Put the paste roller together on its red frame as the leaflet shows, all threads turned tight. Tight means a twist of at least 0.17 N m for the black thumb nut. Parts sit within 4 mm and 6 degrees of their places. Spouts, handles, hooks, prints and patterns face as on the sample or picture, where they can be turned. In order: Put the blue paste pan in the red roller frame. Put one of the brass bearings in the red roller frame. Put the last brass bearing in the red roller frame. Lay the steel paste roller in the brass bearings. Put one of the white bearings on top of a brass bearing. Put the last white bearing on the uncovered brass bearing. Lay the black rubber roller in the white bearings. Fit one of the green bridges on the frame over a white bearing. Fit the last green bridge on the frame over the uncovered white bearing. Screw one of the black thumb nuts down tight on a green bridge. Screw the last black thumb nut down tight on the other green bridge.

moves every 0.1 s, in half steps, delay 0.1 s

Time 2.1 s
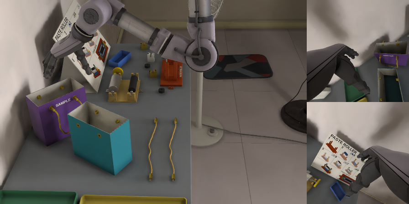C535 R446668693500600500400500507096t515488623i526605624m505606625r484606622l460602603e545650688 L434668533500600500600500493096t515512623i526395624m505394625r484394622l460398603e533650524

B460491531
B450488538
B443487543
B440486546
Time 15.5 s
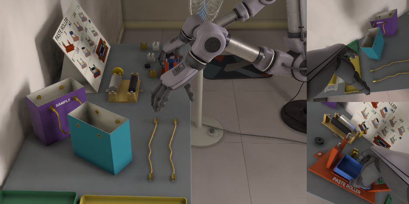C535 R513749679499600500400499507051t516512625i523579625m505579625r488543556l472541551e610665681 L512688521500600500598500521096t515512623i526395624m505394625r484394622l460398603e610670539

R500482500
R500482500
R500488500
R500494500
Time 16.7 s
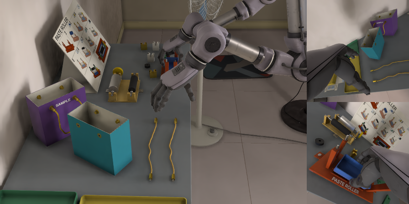C535 R513748679500600499400500506052t516513625i523579625m505579625r488543556l472541551e611665682 L512688521500600500598500521096t515512623i526395624m505394625r484394622l460398603e610670539

R500512500
R500508500
hold
hold
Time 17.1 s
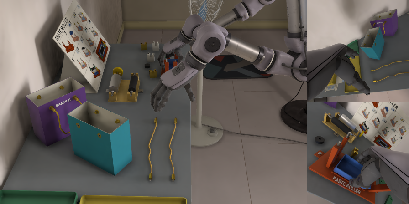C535 R513750679500600499400500506052t516513625i523579625m505579625r488543556l472541551e610666681 L512688521500600500598500521096t515512623i526395624m505394625r484394622l460398603e610670539

Rt500516498i500494499m500494499
Rt500512499i500495500m500496500
Rt500504500i500498500m500498500
Rt500499500i500499500m500500499
Ri500501500m500500499
Rt500499500m500501500
Ri500501500m500501500
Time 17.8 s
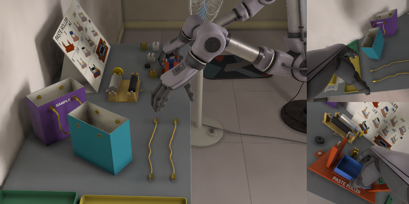C535 R513750679500600500400500506055t515511625i524580626m505581625r488543556l472541551e610666681 L512688521500600500598500521096t515512623i526395624m505394625r484394622l460398603e610670539

Rt501497500i500503500m500503500
Rt500494500i501506500m500506500r500499503l500499502
Rt500495500r500498506l501498505
Rr500497507l501498506
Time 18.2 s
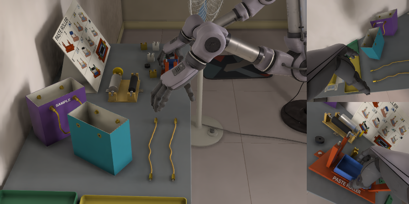C535 R514750679500600499400500506064t515507625i524585626m505585625r488542558l472540552e610666681 L512688521500600500598500521096t515512623i526395624m505394625r484394622l460398603e610670539

Rr500499505l500498505
Ri500501500m500501500r500500504l500499503
Rl500500502
Rt500501500
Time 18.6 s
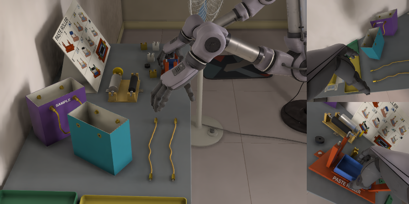C535 R514750679500600499400500506067t515505625i524587626m505587625r489540565l473538558e610666681 L512688521500600500598500521096t515512623i526395624m505394625r484394622l460398603e610670539

Rl500500501
R500496500
R500478500
R500456500
R500428500
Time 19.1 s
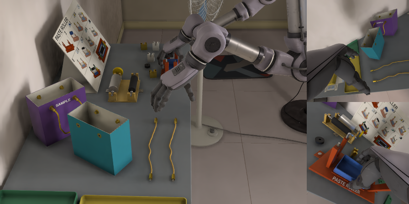C535 R514748679500600500400500506067t515506625i524588626m505588625r489540566l473538560e611665682 L512688521500600500598500521096t515512623i526395624m505394625r484394622l460398603e610670539

R498410501
R498404504
R495412507500502500500
R488438520498512501500
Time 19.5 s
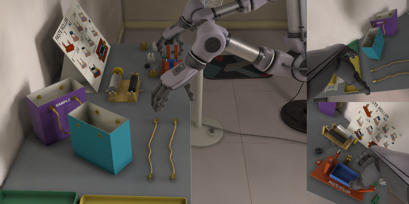C535 R513730679500600499400500506067t515506625i524588626m505588625r489540566l473538560e616662683 L512688521500600500598500521096t515512623i526395624m505394625r484394622l460398603e610670539

R483468536494524502500
R479488549493530504500
R476498555494532502500
R473502557494534502500
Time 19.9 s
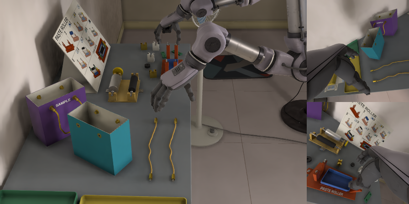C535 R510721686498600496402499521067t515506625i524588626m505588625r489540566l473538560e615661692 L512688521500600500598500521096t515512623i526395624m505394625r484394622l460398603e610670539

R471504559494536502500
R473504557493536504500
R474504556493534504500
R474506556494534502500
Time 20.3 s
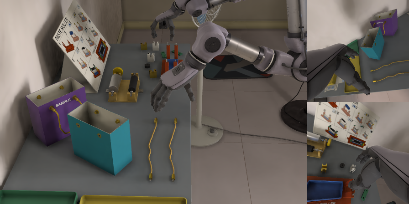C535 R504722699495599491411499546067t515506625i524588626m505588625r489540566l473538560e608660705 L512688521500600500598500521096t515512623i526395624m505394625r484394622l460398603e610670539

R473508555495534504500
R473510555495536504500
R476514552494534505500
R477518554497534505500
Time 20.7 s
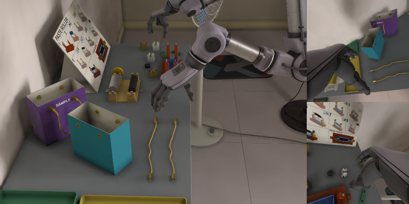C535 R498724711489599489426500567067t515506625i524588626m505588625r489540566l473538560e601659713 L512688521500600500598500521096t515512623i526395624m505394625r484394622l460398603e610670539

R477520554498534507500
R476524549498534507500
R476526549497534505500
R478526548497534505500
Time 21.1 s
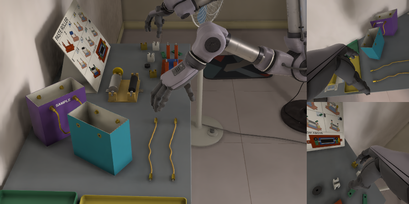C535 R493728723482598489446499584067t515506625i524588626m505588625r489540566l473538560e594660716 L512688521500600500598500521096t515512623i526395624m505394625r484394622l460398603e610670539

R478526551498534507500
R478528548498534507500
R478528548498534507500
R483522538500528506500
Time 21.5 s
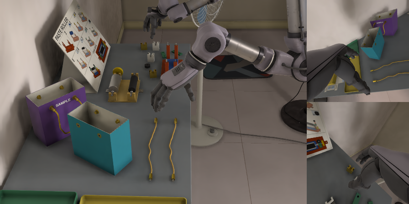C535 R487734734475596492469500595067t515506625i524588626m505588625r489540566l473538560e585663715 L512688521500600500598500521096t515512623i526395624m505394625r484394622l460398603e610670539

R488514526498520504500
R493508514498510501500
hold
hold
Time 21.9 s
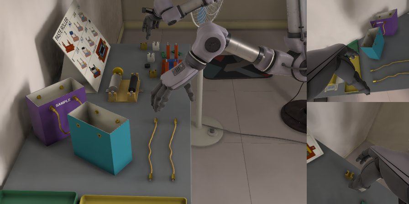C535 R484738740471596495485501599067t515506625i524588626m505588625r489540566l473538560e579664713 L512688521500600500598500521096t515512623i526395624m505394625r484394622l460398603e610670539

hold
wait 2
Rt500503500i500498500m500497500
Rt500506500i499494500m500493500
Rt500509500i499491500m500490500
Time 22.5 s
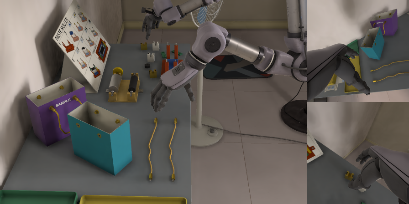C535 R484738740471596495485500599066t515506625i524587626m505587625r489540566l473538560e579664713 L512688521500600500598500521096t515512623i526395624m505394625r484394622l460398603e610670539

Rt500510500i499490500m500489500
Rt500510500i499490500m500489500
Rt500509500i500495500m500495500
Rt500503500i499494500m500496500
